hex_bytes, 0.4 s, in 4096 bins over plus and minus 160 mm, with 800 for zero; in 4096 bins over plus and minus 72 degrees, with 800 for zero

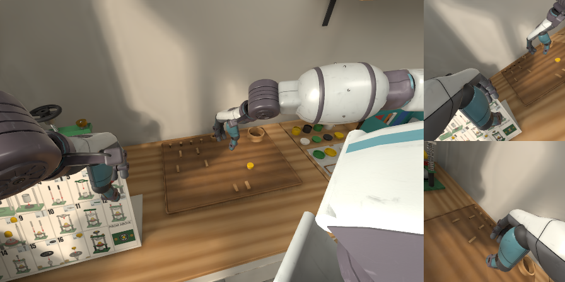R 55 473 534, 0 100 1, -54 -1 84, 42, tips 21 26 154, 34 89 155, 10 89 155. L -209 343 249, 0 100 0, 20 0 -98, 36, tips 22 -30 153, 33 -86 155, 9 -86 154. Base. Head -52 42. Camera 638, 0 66 75, 100 0 0

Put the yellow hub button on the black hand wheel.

47A5D3B0080B7FC813A4D800800800800800800800800800800800800800800800B38800800800800800800800800800800800800800800
